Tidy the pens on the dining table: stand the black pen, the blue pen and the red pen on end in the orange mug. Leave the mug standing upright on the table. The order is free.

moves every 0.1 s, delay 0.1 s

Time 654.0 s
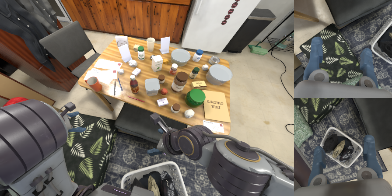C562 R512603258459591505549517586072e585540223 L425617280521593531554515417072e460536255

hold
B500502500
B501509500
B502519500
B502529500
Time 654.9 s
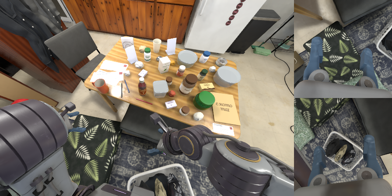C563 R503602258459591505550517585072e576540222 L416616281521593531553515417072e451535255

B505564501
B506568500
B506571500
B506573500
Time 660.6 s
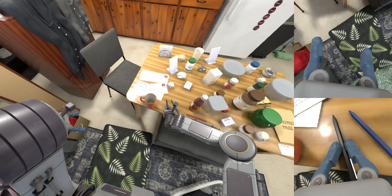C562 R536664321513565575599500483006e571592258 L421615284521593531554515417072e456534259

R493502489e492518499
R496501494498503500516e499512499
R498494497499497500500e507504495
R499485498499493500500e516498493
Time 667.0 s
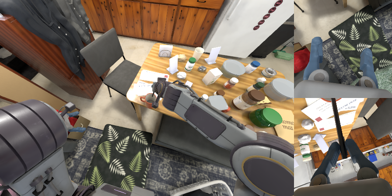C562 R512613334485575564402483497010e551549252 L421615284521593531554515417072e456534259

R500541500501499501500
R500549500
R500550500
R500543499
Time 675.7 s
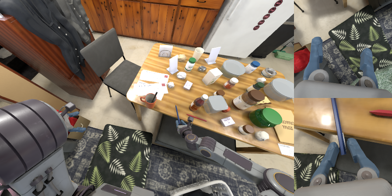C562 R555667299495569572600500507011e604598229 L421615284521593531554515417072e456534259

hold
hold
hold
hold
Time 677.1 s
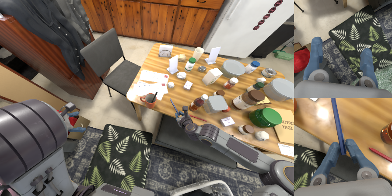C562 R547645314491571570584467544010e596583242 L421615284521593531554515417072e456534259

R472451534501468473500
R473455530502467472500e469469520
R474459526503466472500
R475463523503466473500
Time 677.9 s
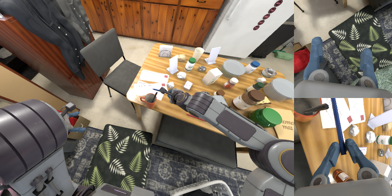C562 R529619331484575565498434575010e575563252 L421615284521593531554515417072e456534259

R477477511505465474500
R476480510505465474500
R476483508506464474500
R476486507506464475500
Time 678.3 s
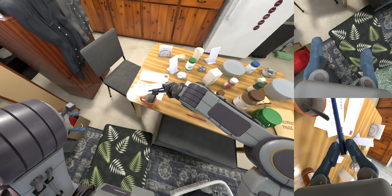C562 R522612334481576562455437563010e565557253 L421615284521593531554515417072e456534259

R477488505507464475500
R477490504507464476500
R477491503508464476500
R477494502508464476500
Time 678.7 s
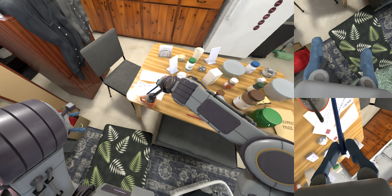C562 R513608336477577559414455526010e557553253 L421615284521593531554515417072e456534259

R477496501508464476500
R477499500508463476500
R477501499509463477500
R478502499509464478500
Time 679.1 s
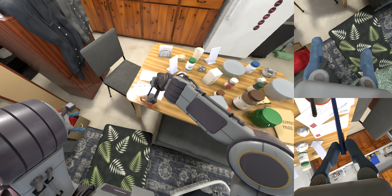C562 R506607336474578557403477488010e549551253 L421615284521593531554515417072e456534259

R480503498509467480500
R484503498508474484500
R488502499506481489500
R493501499503489494500
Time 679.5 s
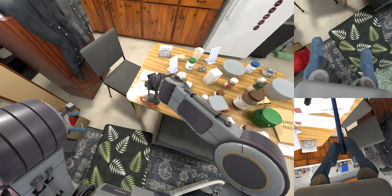C562 R500608335471579555412502452010e544551252 L421615284521593531554515417072e456534259

hold
hold
hold
R500507500
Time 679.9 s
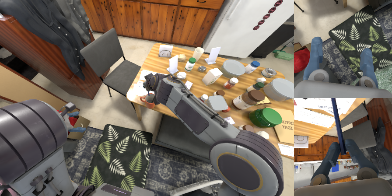C562 R499608335470579554416506446010e543551252 L421615284521593531554515417072e456534259

R500515500
R500530500
R500541500e503520511
R500549500e503525513
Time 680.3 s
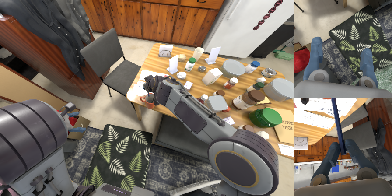C562 R499616335470579554416505446010e544554254 L421615284521593531554515417072e456534259

R500550500
R500543499
R500535499
R500523499
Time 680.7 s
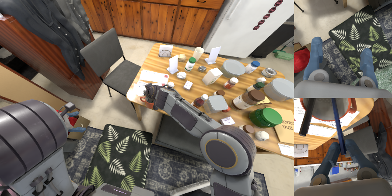C562 R499630335470579554416505446010e544562258 L421615284521593531554515417072e456534258

R500514500500500500516
hold
hold
hold
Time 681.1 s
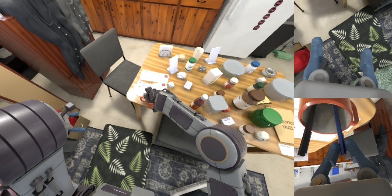C562 R499635335470579554416505446016e544564259 L421615284521593531554515417072e456534259

hold
hold
hold
hold
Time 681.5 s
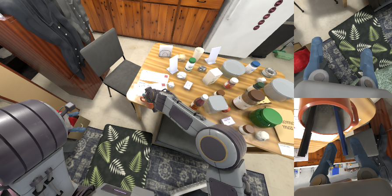C562 R499635335470579554416505446026e544564259 L421615284521593531554515417072e456534259

R501496499
R501491497
R502482495499501501500
R503475492499502502500
R505472490498505504500
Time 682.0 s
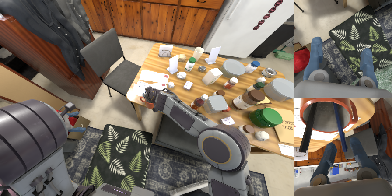C562 R499631334470579554416505447026e545560257 L421615284521593531554515417072e456534259

R509475487497507507510
R517485482494513512500
R526496477491519517500
R534506474487524522500
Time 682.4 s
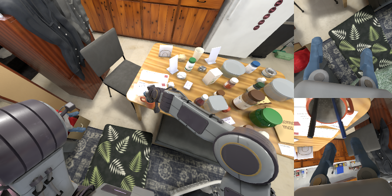C562 R503624329468578554411494456035e554554254 L421615284521593531554515417072e456534259

R539513472485527525500
R542516472484529526500
R543518473483530526500e558517484
R544518475483530526500
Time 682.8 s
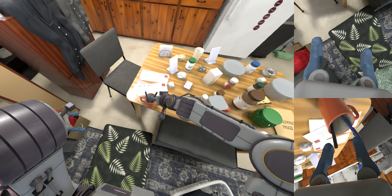C562 R518628319463577551409460493036e573556250 L421615284521593531554515417072e456534259

R545519476482530526500
R545518478482529526500
R546518479481529526500
R546518482481529526500
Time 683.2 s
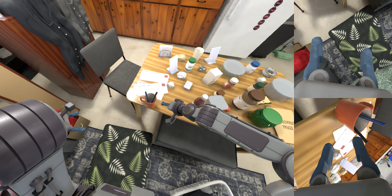C562 R531633312458576550426440529036e590564242 L421615284521593531554515417072e456534258

R547518483480528525500
R548518485479528525500
R548517486479528525500
R549517488479528524500
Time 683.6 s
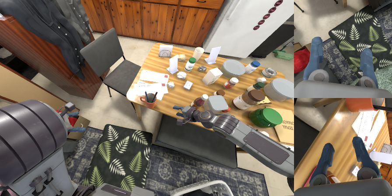C562 R547639307451574547461434564036e601571232 L421615284521593531554515417072e456534258

R549517489478527524500
R550517491477527523500
R550517493477527523500
R551517495477527523500
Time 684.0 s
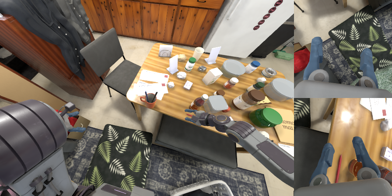C562 R566646303445571544508452587036e606578225 L421615284521593531554515417072e456534258

R551517496477527523500
R551517498476526522500
R548516499477524520500
R539513500482519516500
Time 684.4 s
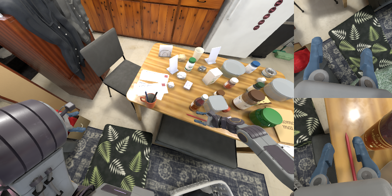C562 R581651302441568542541480589036e607583224 L421615284521593531554515417072e456534258

R528509500487513512500
R515505500493507506500
hold
R501501500499501500500
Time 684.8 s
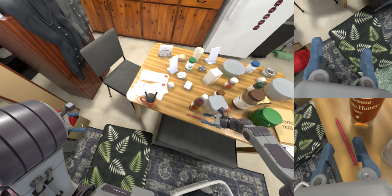C562 R591653302438567541555499583036e607586226 L421615284521593531554515417072e456534258

R500500500
R500500500
hold
R499502501500500500472
R496506503
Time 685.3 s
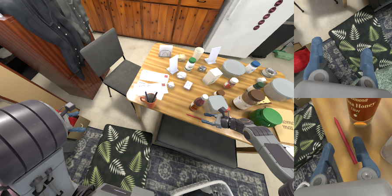C562 R591654302438567541555500583036e607586226 L421615284521593531554515417072e456534258

R492513506
R487520509500501500500
R486524510
R487524509
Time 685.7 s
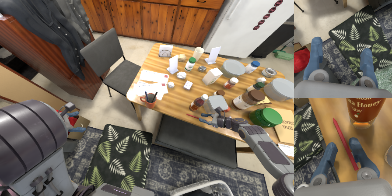C562 R587660305438567541556500583010e605590229 L421615284521593531554515417072e456534258

R491519507500501500500
R494513504
R497507500500503500500
R498505495500508500500
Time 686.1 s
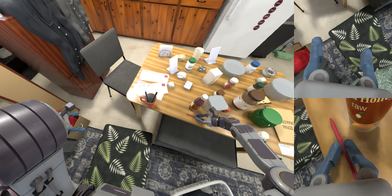C562 R585664306439567542557500582005e603593231 L421615284521593531554515417072e456534258

R500505490499517500500
R503505483499527500500
R508504477498536500500
R514504475498542500500
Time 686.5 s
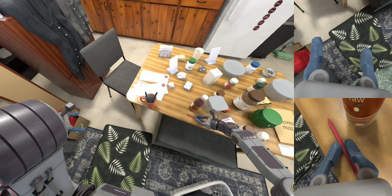C562 R586665298453567557577500564007e608594215 L421616281521593531553515417072e456535255

R519504477498545500500
R523504479499546500500
R525504481499545500500
R526504484499544500500
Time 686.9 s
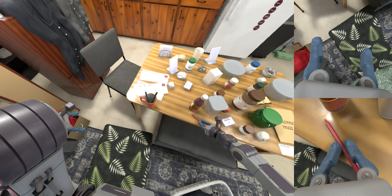C562 R594664296491567573599500512007e612592208 L421615284521593531554515417072e456534258

R524504487499538500500
R519504490499530500500
R512503493500520500500
R507502496e499505500
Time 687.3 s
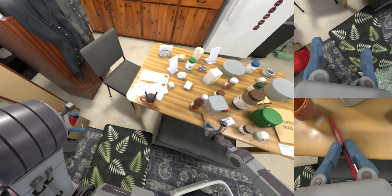C562 R599664294513567573598501481007e612592207 L421615284521593531554515417072e456534258

R503497497500499499515
R501490499499488499500
R500486499500484499500
R500489500500488500500
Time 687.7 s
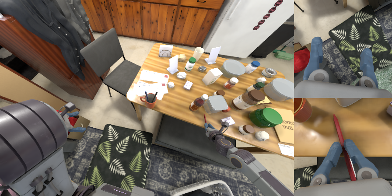C562 R600661293507567573600500490005e613592204 L421615284521593531554515417072e456534259

hold
hold
hold
R500499500
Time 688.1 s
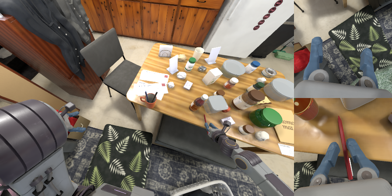C562 R600661293505567574600500493021e613592203 L421615284521593531554515417072e456534259

hold
hold
hold
R500502496
R499504490499500500500
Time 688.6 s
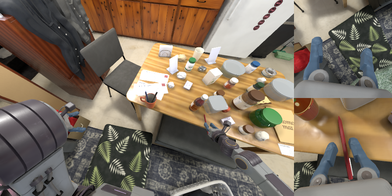C562 R600661293505567574600500493022e613592202 L421615284521593531554515417072e456534259

R499507482498500500500
R498510476
R498512476498500500500
R499514480
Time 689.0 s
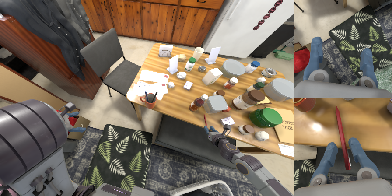C562 R599664285505569572600500493022e613592198 L421615284521593531554515417072e456534259

R499512488
R500509494500500500478
R500505498
hold
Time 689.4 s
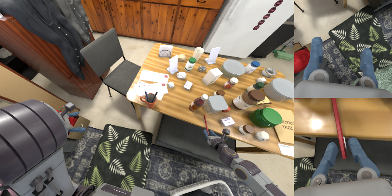C562 R599667283505569572600500493015e613592197 L421615284521593531554515417072e456534259

hold
hold
hold
hold
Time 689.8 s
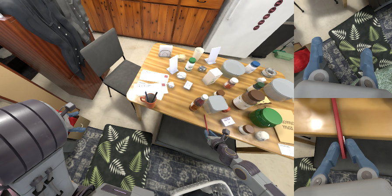C562 R599667283505569572600500493010e613592197 L421615284521593531554515417072e456534259

hold
R500497500499496498500
R499492501499492494500
R495483502499485488500
R488476503498479482500
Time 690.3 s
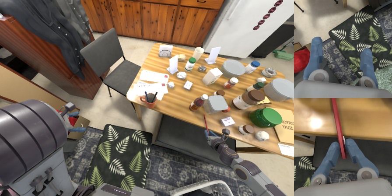C562 R599665283504570572600494501010e613592196 L421615284521593531554515417072e456534259

R477469504498473477500
R467466505498469475500
R461464509499467473500
R459463514500466473500
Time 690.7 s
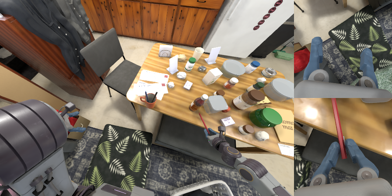C562 R591655284500570571591471529010e613589195 L421615284521593531554515417072e456534259

R461463521500466473500
R462464525501466473500
R461464527501467473500
R459464526502467473500
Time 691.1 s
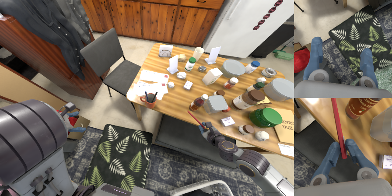C562 R578643291494571571559446559010e613585206 L421615284521593531554515417072e456534259

R456464524503467473500e490483545
R454466521504466473500e486480544
R452467518504466473500e483478542
R452468514505467473500
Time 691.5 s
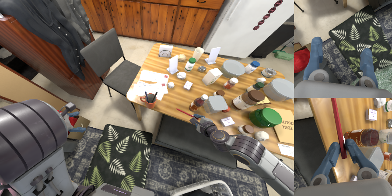C562 R561630299488571570506430571010e608579221 L421616284521593531554515417072e456534259

R452469510505467474500
R453471508506467474500
R453473505507467474500
R455475504508467474500
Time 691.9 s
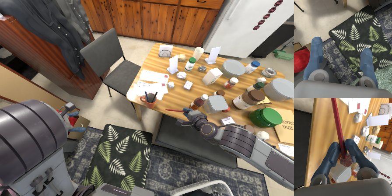C562 R547620302484570569464430562010e600569232 L421615284521593531554515417072e456534258

R456477505508467474500
R458480509508467474500e476482521
R459482514509467474500e475486521
R461484518510467474500
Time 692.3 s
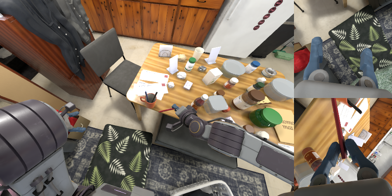C562 R532613304478569569425444533010e591562240 L421615284521593531554515417072e456534259

R462487521511467474500
R462490525512467475500
R463494528512467475500
R464497531513468475500
